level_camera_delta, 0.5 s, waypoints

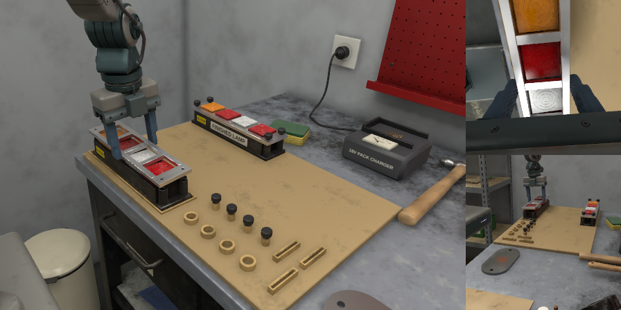R -173 336 642, 7 100 6, 73 -9 67, 67. Base. Camera 415, 2 48 88, 100 -5 0

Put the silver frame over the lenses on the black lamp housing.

R500501502500500500490 B500500500
